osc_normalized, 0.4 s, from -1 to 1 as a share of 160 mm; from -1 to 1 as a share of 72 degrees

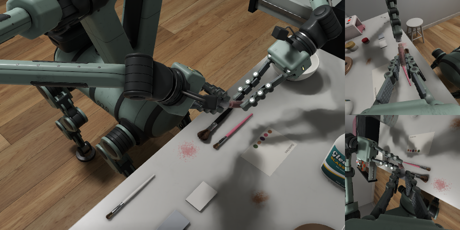R 521 -132 131, 19 71 -68, -3 -68 -73, 15. L 541 -54 92, -22 -82 -53, -97 26 0, 16. Camera 800 -579 700, -44 47 -76, 74 68 0

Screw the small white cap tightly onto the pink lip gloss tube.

[0.006, 0.014, -0.003, 0.002, -0.002, 0.000, 0.84, 0.000, -0.001, 0.000, 0.000, 0.000, 0.000, 1.00]
